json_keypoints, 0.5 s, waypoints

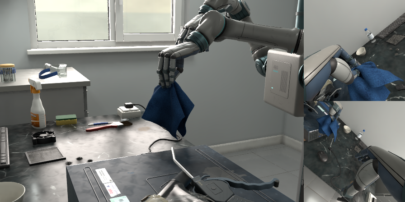R 493 0 376, 0 0 -100, 94 35 0, 93, tips 15 -10 122, 21 103 119, 4 105 123, -13 105 119, -28 101 98. L 670 303 303, 25 5 -97, -94 -22 -26, 2, tips 16 -38 121, 22 -56 121, 4 -54 125, -13 -48 120, -28 -50 106. Camera 855 1217 469, -15 -96 -23, -99 16 0
{"right": {"points": [492.7, -0.2, 495.9, 439.9, -19.7, 375.8, 546.0, 19.4, 376.0], "thumb": [14.8, -9.7, 122.0], "index": [21.3, 103.4, 119.1], "middle": [3.9, 105.1, 122.9], "ring": [-12.6, 105.4, 119.5], "little": [-28.4, 101.5, 98.4]}, "left": {"points": [639.6, 296.8, 418.7, 659.5, 300.7, 299.9, 679.9, 305.5, 305.4], "thumb": [15.7, -37.8, 120.8], "index": [21.5, -55.6, 121.3], "middle": [3.9, -53.6, 125.0], "ring": [-12.7, -48.4, 119.9], "little": [-27.7, -49.7, 106.1]}}

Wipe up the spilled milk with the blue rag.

{"right": {"points": [492.9, -0.1, 495.7, 440.0, -19.6, 375.6, 546.1, 19.5, 375.8]}, "left": {"points": [675.1, 184.8, 397.2, 700.3, 182.7, 279.5, 719.5, 182.4, 285.3], "thumb": [21.9, -77.9, 94.8], "index": [18.5, -26.5, 106.3], "middle": [5.3, -34.8, 114.8], "ring": [-12.6, -47.9, 119.7], "little": [-27.8, -49.7, 106.1]}}
